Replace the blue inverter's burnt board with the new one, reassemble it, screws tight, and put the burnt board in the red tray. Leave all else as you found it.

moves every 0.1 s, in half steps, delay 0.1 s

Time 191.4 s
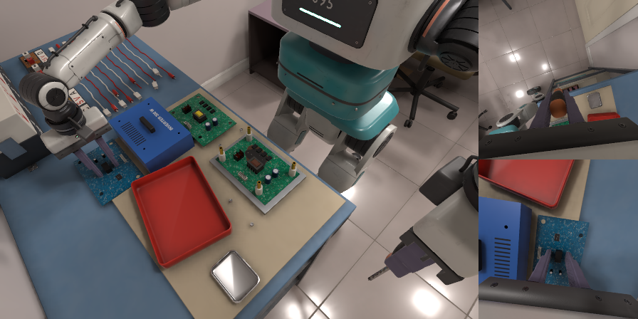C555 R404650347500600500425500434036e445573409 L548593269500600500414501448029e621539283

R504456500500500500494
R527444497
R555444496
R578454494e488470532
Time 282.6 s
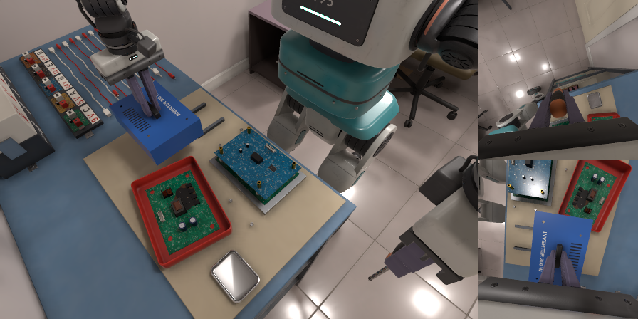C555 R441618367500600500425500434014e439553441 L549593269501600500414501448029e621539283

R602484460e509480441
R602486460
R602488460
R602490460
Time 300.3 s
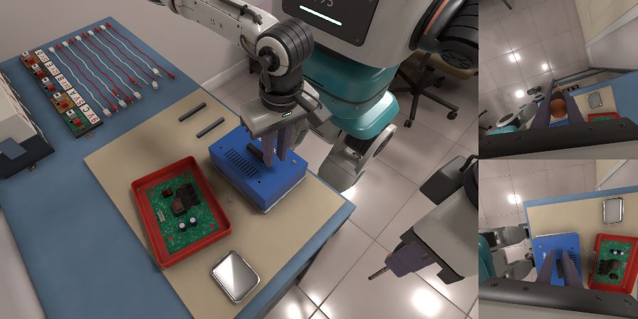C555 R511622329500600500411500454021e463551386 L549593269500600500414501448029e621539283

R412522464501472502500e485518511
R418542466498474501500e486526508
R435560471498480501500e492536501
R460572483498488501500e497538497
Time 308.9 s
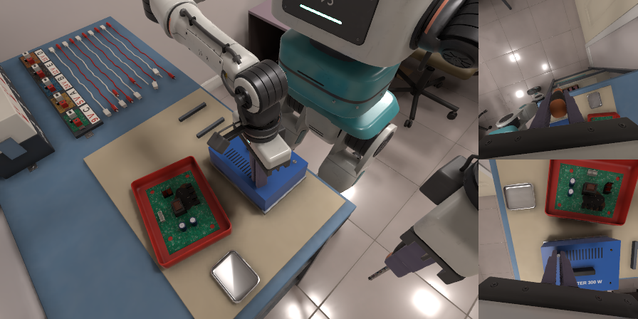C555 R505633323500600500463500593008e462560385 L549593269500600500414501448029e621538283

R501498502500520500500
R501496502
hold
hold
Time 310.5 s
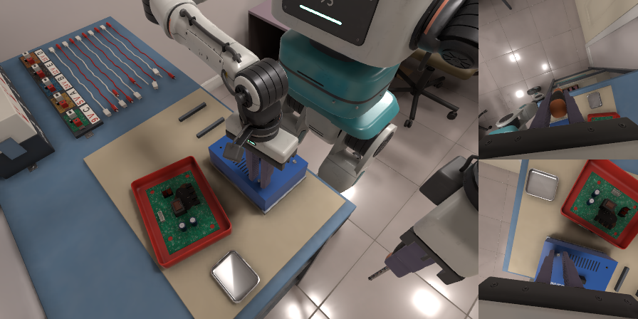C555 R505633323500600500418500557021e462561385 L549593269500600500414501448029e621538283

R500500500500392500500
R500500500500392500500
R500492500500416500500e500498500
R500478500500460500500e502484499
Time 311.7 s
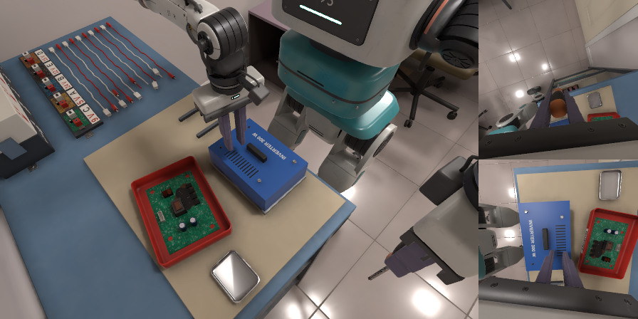C555 R490625346501600499415500448021e447558405 L549593269500600501414501448029e621538283

R452518575503476501500
R461528565502480499500
R472546545500486500500
R486564519
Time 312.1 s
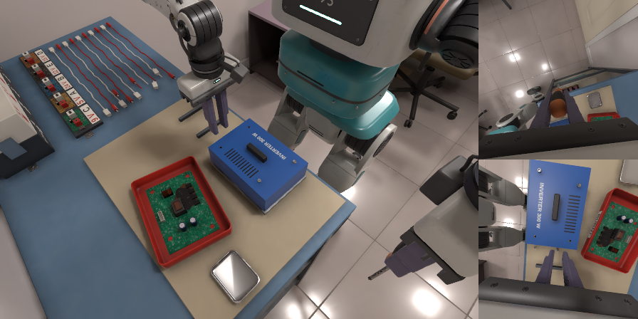C555 R481630361501600500424500435021e440561423 L549593269500600501414501448029e621538283

R499568503
R502560499e504526489
R500546500e502518495
R500526500500500500500e501512497
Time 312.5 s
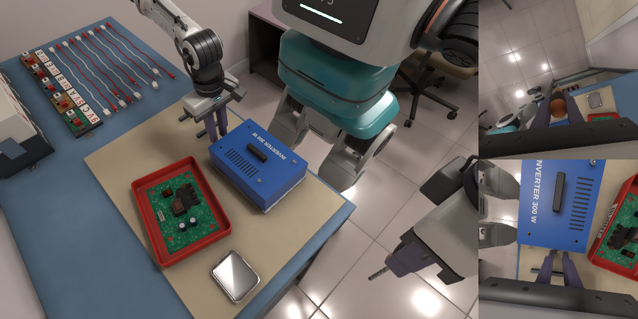C555 R480644363500600500425500434021e440568426 L549593269500600500414501448029e621538283

R500512500e501506497
R499504498
hold
R500502500
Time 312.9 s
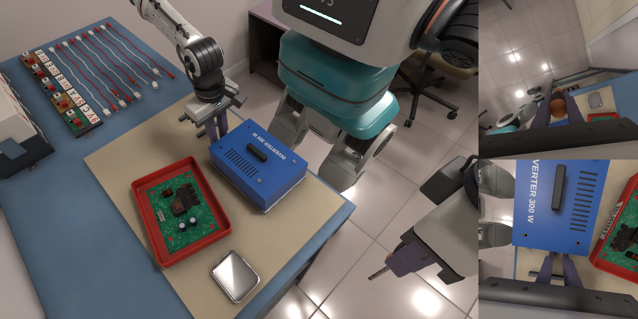C555 R480647363500600500425500434021e440570425 L549593269500600500414501448029e621538283

hold
hold
hold
R500506500
R500514500
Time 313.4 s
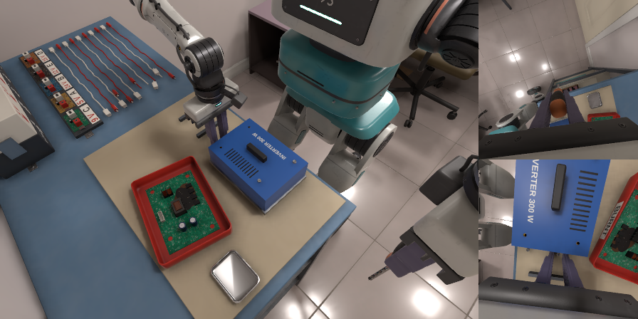C555 R480647362500600500425500434021e440570425 L549593269500600500414501448029e621538283

R500514500
R500508500
R500504500
hold
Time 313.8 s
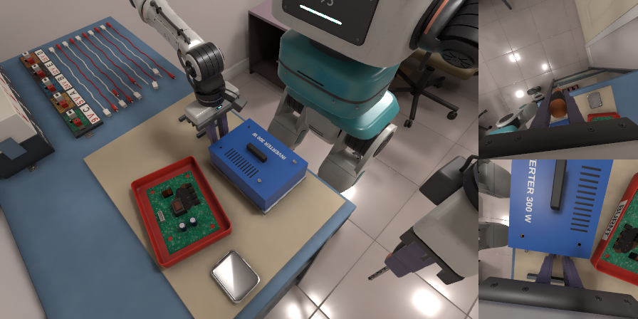C555 R480650362500600500425500434021e440571425 L549593269500600500414501448029e621538283

hold
R500500500500500500479
hold
hold
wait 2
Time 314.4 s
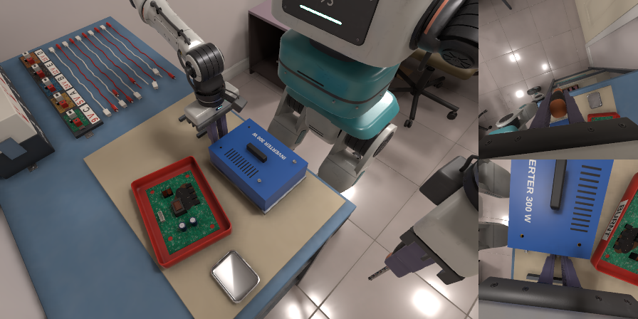C555 R480650362500600500425500434008e440572425 L549593269500600500414501448029e621538283

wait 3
R500494500
R500486500
R500474500
R500464500
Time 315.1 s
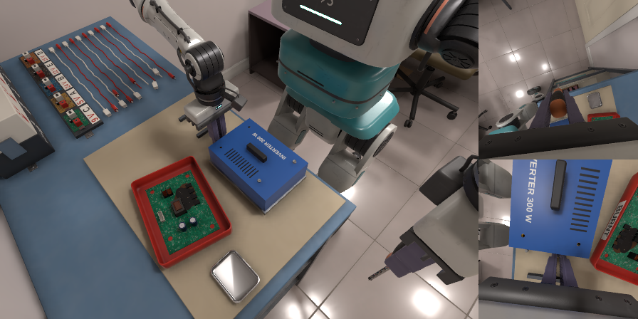C555 R480648362500600500425500434008e440571425 L549593269500600500414501448029e621538283

R499450498
R500434496
R504426485
R507426471e508456473
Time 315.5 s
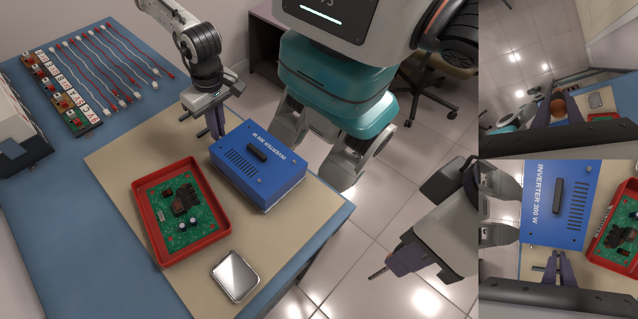C555 R480637362500600500425500434008e440566426 L549593269500600500414501448029e621538283

R510446452
R512472442
R511498454
R505512472498494501500
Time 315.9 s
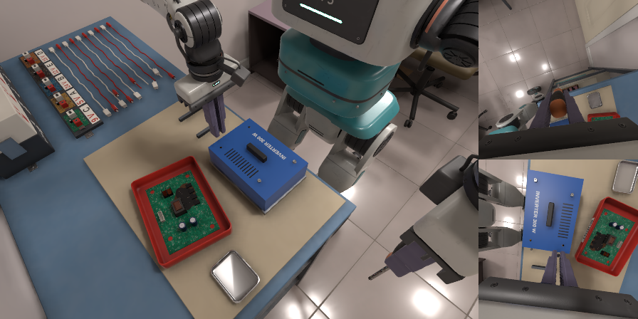C555 R482625353501600501425501434008e443559416 L549593269500600500414501448029e621538283

R502512488498454501500
R501506497500412500500
R500502500500396500500
R500502500500392500500e500502500
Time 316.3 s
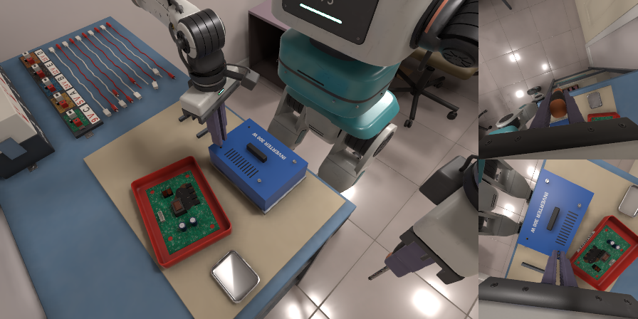C555 R483627349500600500453500412008e444561413 L549593269500600500414501448029e621538283

R500502500500392500500
R500500500500392500500
R500500500500392500500
R500502500499392498500e499500503
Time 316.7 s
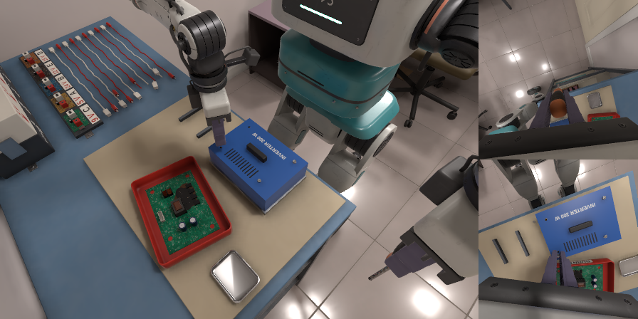C555 R483627349500600501533501406008e444562412 L549593269500600501414501448029e621538283

R500502500499390498500
R498500501500398500500
R500500500500438500500
hold
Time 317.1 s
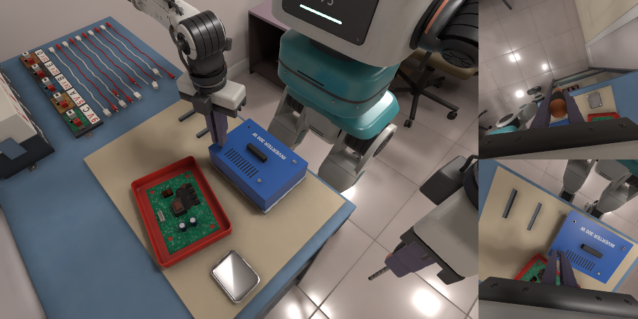C555 R483628349500600500591500459008e444563413 L549593269500600500414501448029e621538283

R500502500500498500500
hold
R500500500
hold
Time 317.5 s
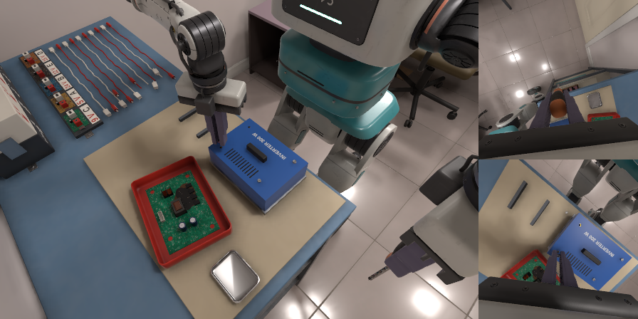C555 R483628349500600500595500467008e444563413 L549593269500600500414501448029e621538283

hold
R500506500 Le498508501
R498514501500498500500
R498516501
R500514500
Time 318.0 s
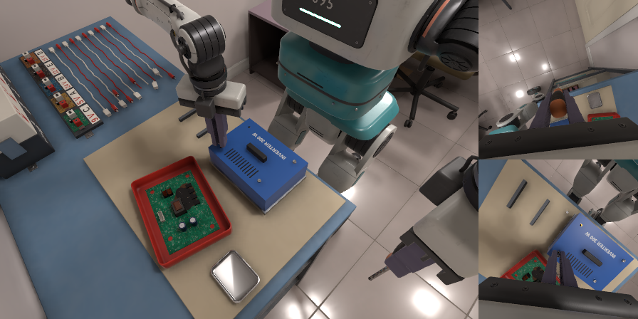C555 R483629349500600500595500468008e444565413 L549593269500600501414501448029e621540283

R501512502
R500508500
R500508500
R500508500
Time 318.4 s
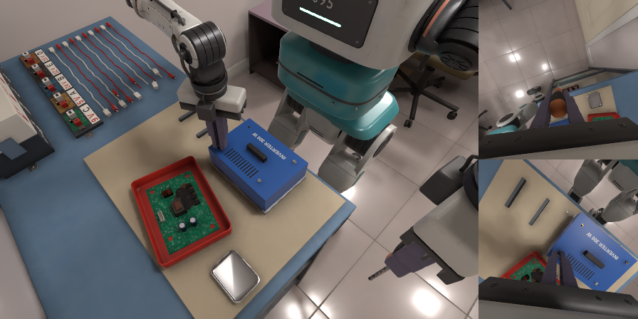C555 R483632349500600500595500468008e443566413 L549593269500600500414501448029e621539283

R500506500
R500504500
hold
hold
hold
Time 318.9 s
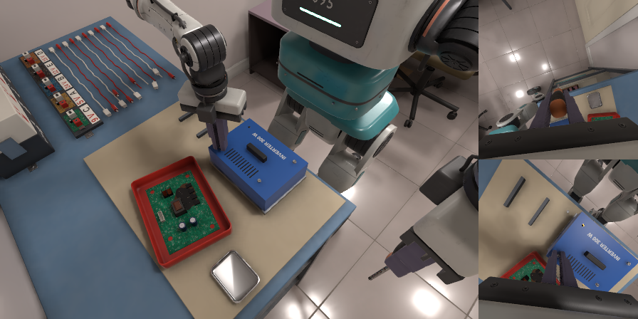C555 R483633349500600500595500468008e443567413 L549593269500600500414501448029e621539283

R500502500500546500500
R500502500500594500500
R500502500500608500500
R500502500500608500500e498496505
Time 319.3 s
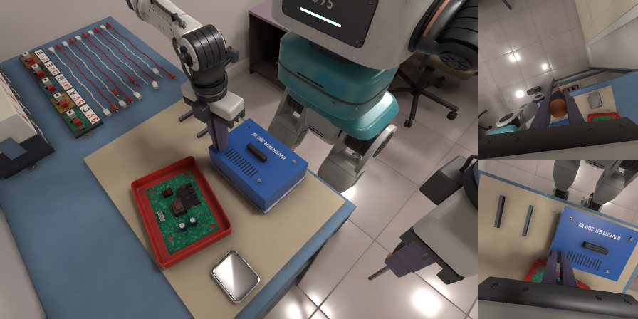C555 R483633349500600500571500430008e443567413 L549593269500600500414501448029e621539283

R500502500500608500500
R500502500500610500500
R500502500500610500500
R498502501500608500500e499496503
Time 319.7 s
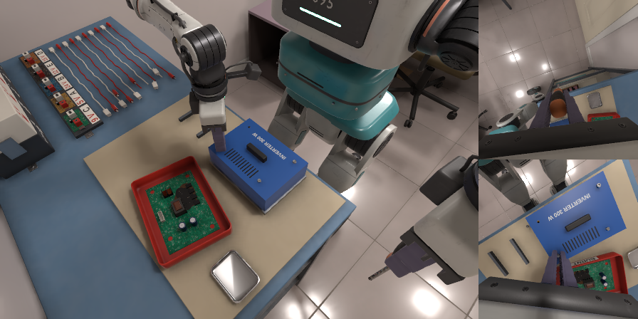C555 R483633349500600500495500400008e443567413 L549593269500600500414501448029e621539283

R498502501500608500500
R498502501500610500500
R499502503500610500500e499498503
R499502503500608500500
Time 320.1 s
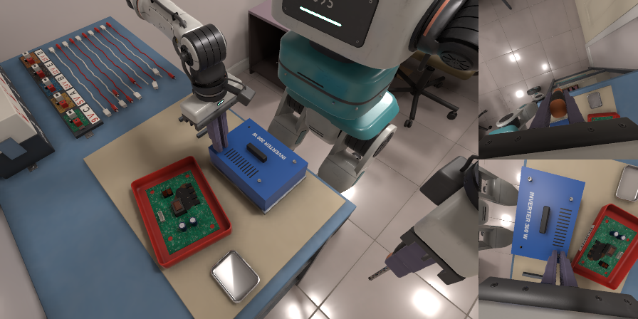C555 R483633348500600499422499437008e443567413 L549593269500600500414501448029e621539283

R499502503502608499500
R499502503502610499500e500498500
R499502503502610499500
R499502503500608500500
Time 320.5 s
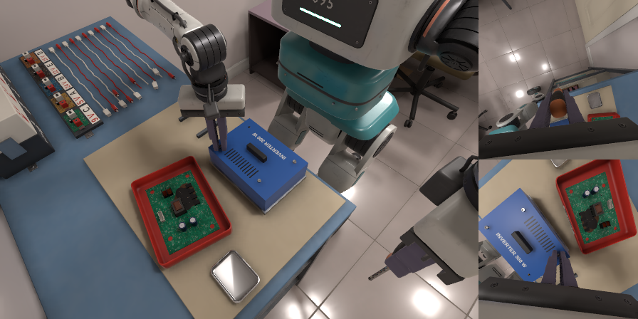C555 R482633348500600499401500515008e443566413 L549593269500600501414501448029e621539283

R502502504500608500500e500498500
R502502504500608500500
R502502504501608497500
R502502504501602497500e499498503
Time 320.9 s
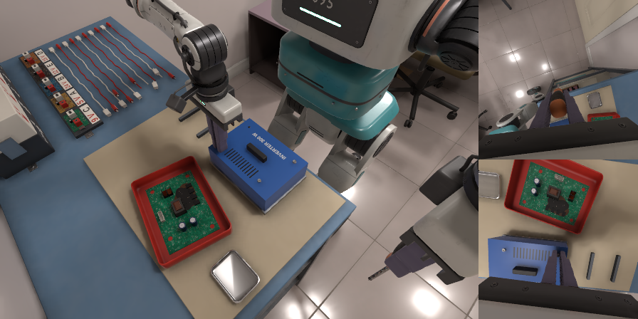C555 R482633349499600499445500583008e443566413 L549593269500600500414501448029e621539283

R502500504502562499500
R501498502500520500500
R501496502
hold
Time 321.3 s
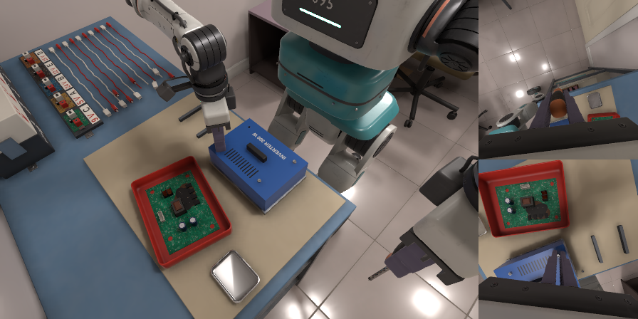C555 R482633349499600499481501598008e443565413 L549593269500600501414501448029e621539283

hold
R501496502502500499513
hold
hold
hold
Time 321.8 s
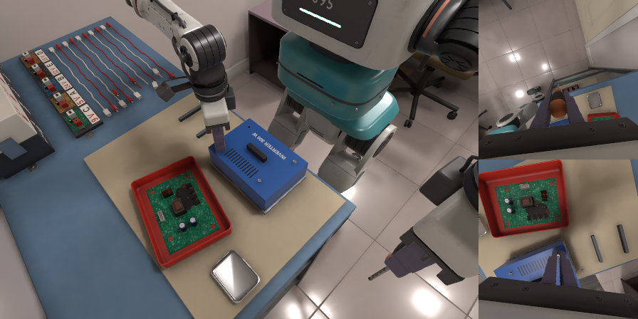C555 R482633349500600500481500598009e443565413 L549593269500600501414501448029e621539283

hold
hold
R500500500500474500500
R500500500500430500500
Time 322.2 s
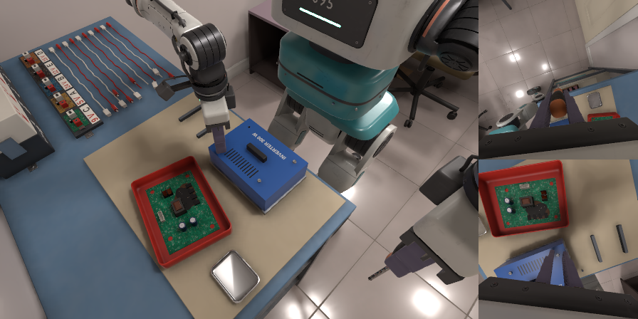C555 R482633349500600500478500598021e443565413 L549593269500600500414501448029e621539283

R500500500500400500500
R500500500500392500500e500500500
R500500500500392500500
R500500500500392500500
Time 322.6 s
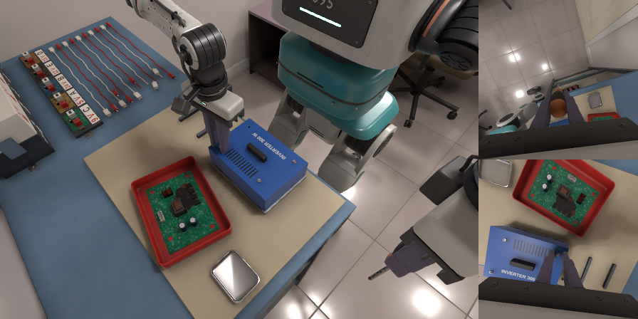C555 R482633349500600500418500557021e443566413 L549593269500600500414501448029e621539283

R500500500500390500500e499498503
R500498500498390501500
R500490500500416500500
R500478500500462500500
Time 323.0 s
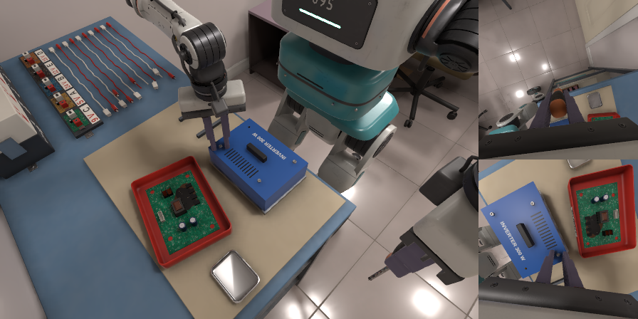C555 R482632349500600499402500479021e443566414 L549593269500600501414501448029e621540283

R507466510500486500500
R514458533501486502500
R523462553500478500500
R531480565500470500500
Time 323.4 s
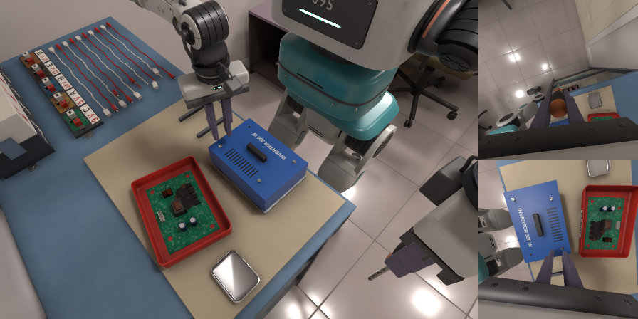C555 R484626352500600499406500465021e443563415 L549593269500600501414501448029e621540283

R533502571502468499500e489494535
R532522573502468499500e491504534
R529544566502472499500
R524568551502476499500
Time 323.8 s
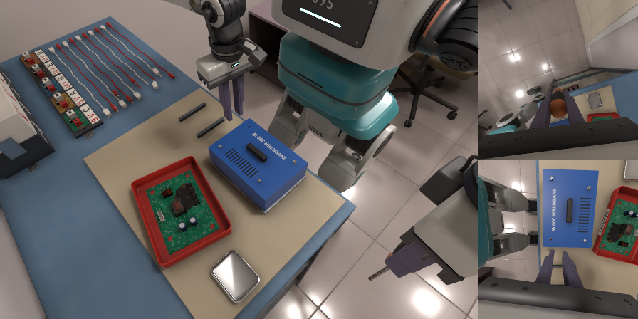C555 R492627369500600499419499442021e440562423 L549593269500600501414501448029e621539283

R517576534502484499500
R508572518500492500500
R503558507
R502540504
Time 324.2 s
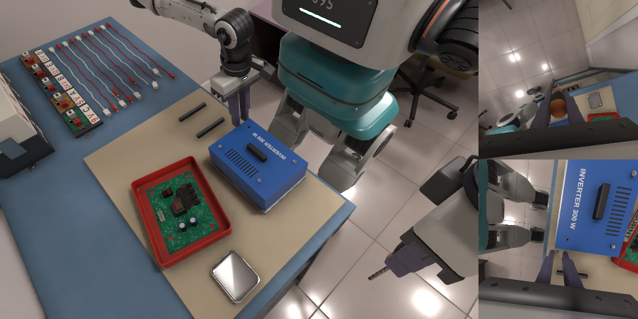C555 R495643376500600500425500434021e440571427 L549593269500600501414501448029e621539283

R500522500
R499510498
hold
hold
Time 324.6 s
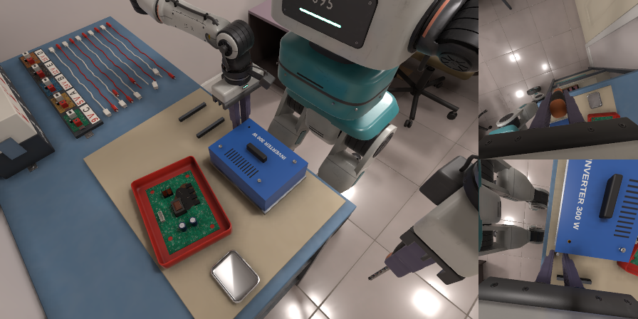C555 R495647376500600500425500434021e440575427 L549593269500600500414501448029e621539283

R500500500
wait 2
R501508502
R501514502
R501514502
R500510500
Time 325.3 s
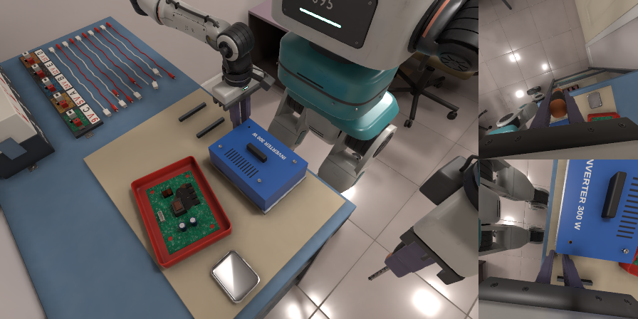C555 R495649376500600500425500434021e440576427 L549593269500600500414501448029e621539283

R500504500
hold
R500500500500500500479
hold
hold
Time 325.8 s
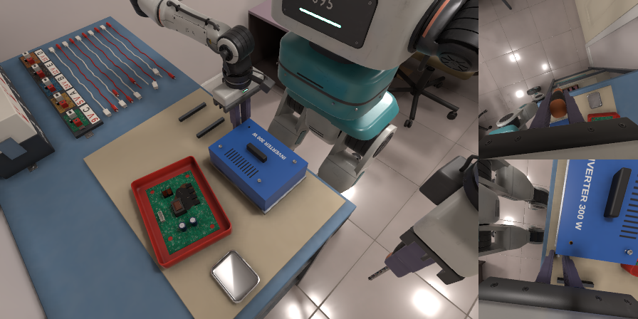C555 R495650376500600500425500434021e440577427 L549593269500600500414501448029e621539283

hold
hold
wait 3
R500494500
R500486500
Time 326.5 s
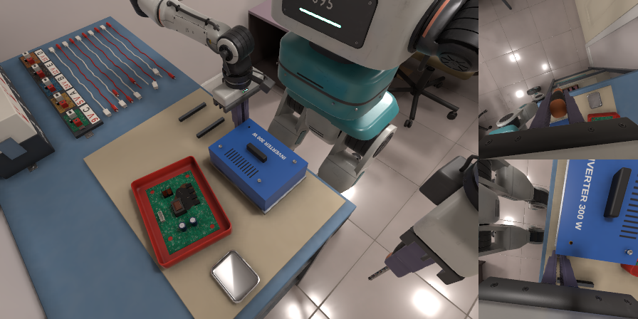C555 R495650376500600500425500434008e440577427 L549593269500600500414501448029e621539283

R500474500
R500462500
R501440497
R506418489
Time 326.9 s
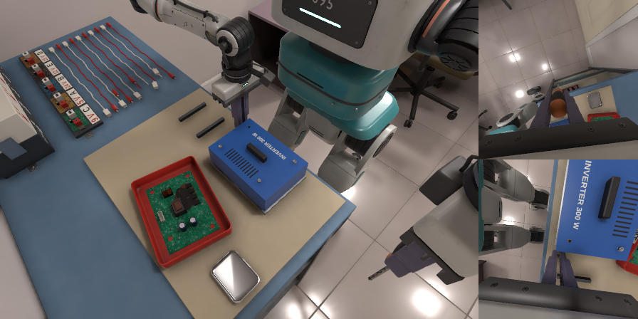C555 R495644376500600499425500434008e440574427 L549593269500600500414501448029e621539283

R517414469e509444457 Le500500500
R525428452
R523466453
R517502464500492500500
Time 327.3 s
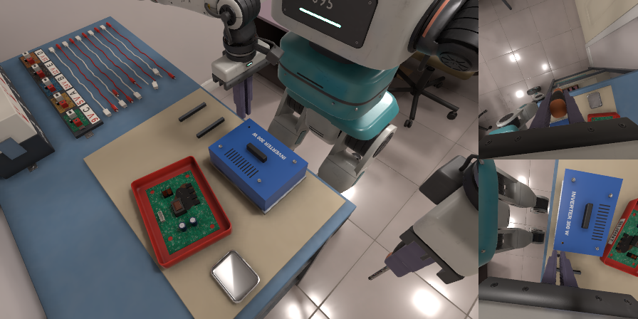C555 R498627370500600500425500434008e442563419 L549593269500600500414501448029e621539283

R509510481500454500500
R504504494500412500500
R500502500500394500500
R500502500500392500500
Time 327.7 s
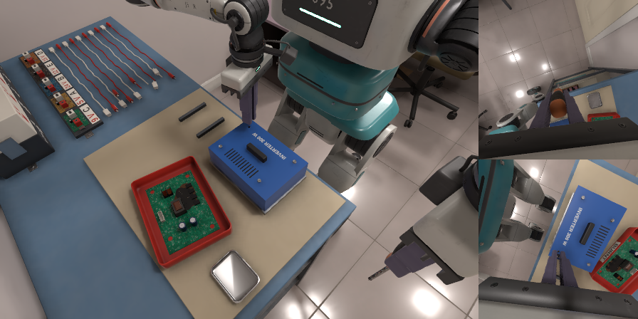C555 R501627365500600500444500417008e444564413 L549593269500600500414501448029e621539283

R500502500500392500500e500504500
R500502500500392500500
R500502500500392500500
R500502500500392500500
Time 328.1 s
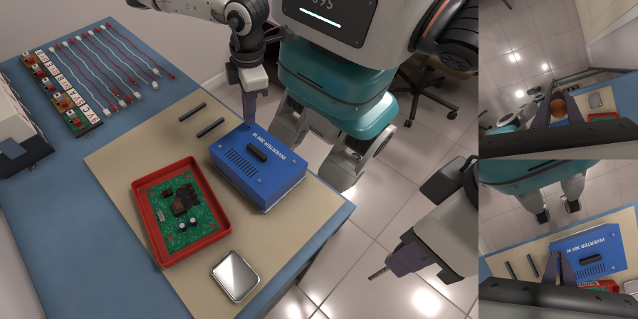C555 R501627365499600500533500406008e444566413 L549593269500600500414501448029e621539283

R500502500500392500500
R500500500499398498500e501504502
R500500500499438498500
R500500500500480500500
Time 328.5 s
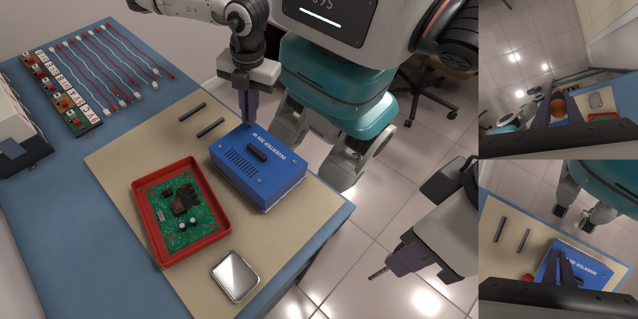C555 R501628365500600500591500459008e444567413 L549593269500600500414501448029e621539283

hold
hold
R500500500500500500500
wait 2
R501508502
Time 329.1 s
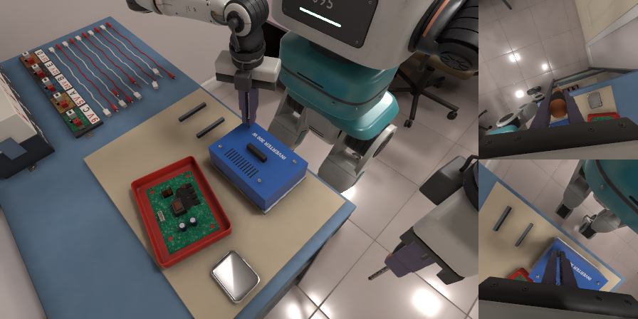C555 R501628365500600500595500468008e444567413 L549593269500600500414501448029e621539283

R499514503
R498516501
R500514500
R500512500
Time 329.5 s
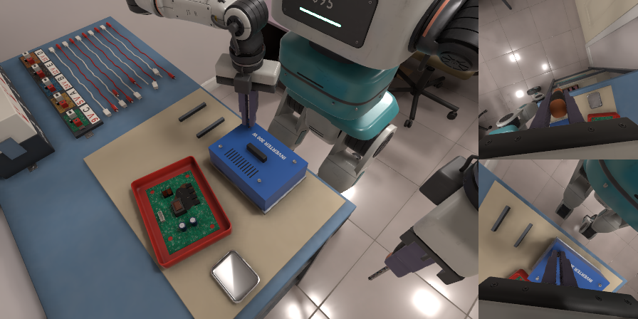C555 R501630365500600500595500468008e443569413 L549593269500600500414501448029e621539283

R500508500
R500506500
R500506500
R500506500
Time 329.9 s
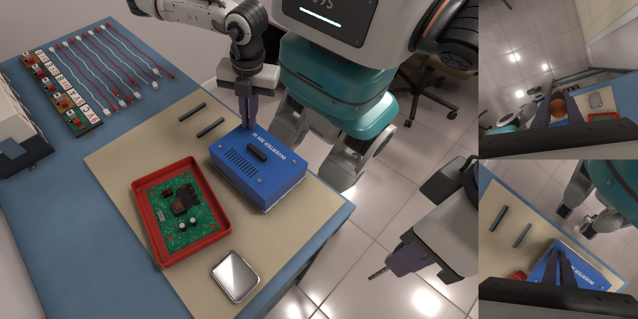C555 R501632365500600500595500468008e443570413 L549593269500600500414501448029e621539283

R500506500
hold
hold
hold
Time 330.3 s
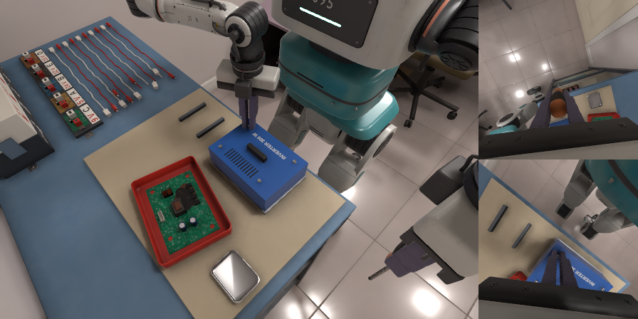C555 R501633365500600500595500468008e443571413 L549593269500600500414501448029e621539283

R500502500500546500500
R500502500500592500500
R500502500500608500500e500498500
R500502500500610500500
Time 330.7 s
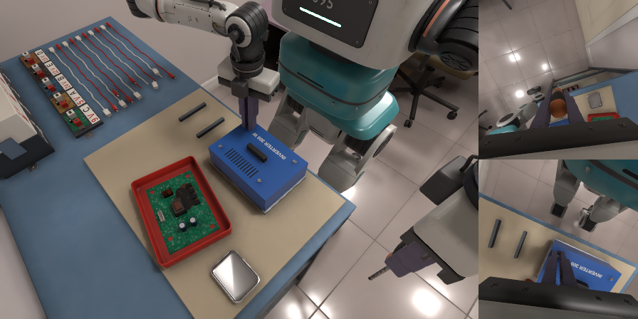C555 R501633365500600500578500438008e443571413 L549593269500600500414501448029e621539283

R500502500500610500500
R498502501500608500500
R498502501500608500500e500496500
R498502501502610499500
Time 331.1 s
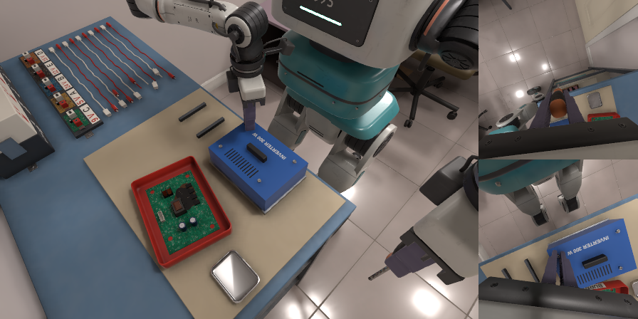C555 R501633365500600500506500400008e443571413 L549593269500600501414501448029e621539283

R499502503502610499500
R499502503501608502500
R497502503503608501500
R499502503502608499500
